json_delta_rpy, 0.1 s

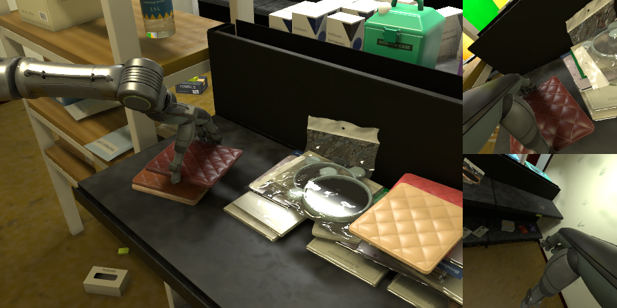R 568 -450 340, 0 0 -100, 100 0 0, 114, tips 18 -13 147, 25 124 148, 5 125 149, -15 125 145, -33 123 122. L 486 776 76, -1 -4 -100, -46 -89 4, 114, tips 18 23 141, 26 -134 144, 5 -131 147, -15 -131 142, -34 -122 123. Camera 631 -45 629, -7 83 -55, 100 4 -7

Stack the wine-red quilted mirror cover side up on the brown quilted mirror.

{"left": {"position": {"x": -10.1, "y": 9.0, "z": -9.2}, "rotation": {"roll": -0.1, "pitch": -0.2, "yaw": 0.4}, "thumb": {"thumb_x": 1.4, "thumb_y": 0.1, "thumb_z": 0.5}}}
